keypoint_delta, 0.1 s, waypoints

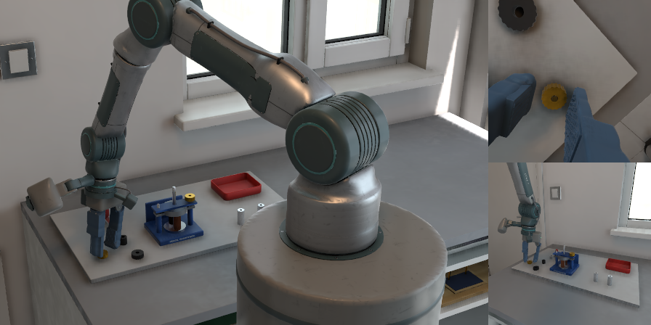R -310 938 1524, -8 99 -12, -57 -15 -81, 32. Base. Camera 977, 1 43 90, 100 -1 0

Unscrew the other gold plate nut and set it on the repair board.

R499478500502500501503501501 B500500500
